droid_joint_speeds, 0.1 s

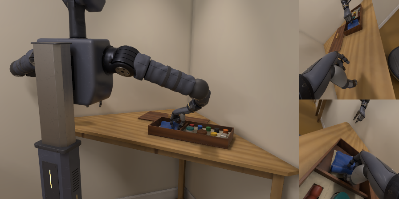R joints 48 59 -68 72 127 -66 -97, 489 -318 42, 1 20 -98, 4 98 20, 13, tips 15 27 125, 15 66 125, 6 44 74, -10 40 66, -22 39 59. L joints 49 69 -67 123 77 -48 -13, 414 193 129, 0 0 -100, -46 89 1, 40, tips 15 -9 125, 15 -84 125, 7 -43 74, -10 -40 66, -21 -39 60. Torso joints 747. Base. Camera -895 -743 550, 89 38 -24, 40 -92 1

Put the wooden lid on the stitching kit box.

[0.07, 0.09, 0.04, 0.13, -0.02, -0.06, 0.12, 0.86, 0.000, 0.000, 0.000, 0.000, 0.000, 0.000, 0.000, 0.000, 0.000, 0.000, 0.000, 0.000, 0.000, 0.000, 0.000, 0.00, 0.00, 0.00, 0.00, 0.00, 0.00, 0.00, 0.59, 0.000, 0.000, 0.000, 0.000, 0.000, 0.000, 0.000, 0.000, 0.000, 0.000, 0.000, 0.000, 0.000, 0.000, 0.000, 0.000, 0.000, 0.000, 0.00]
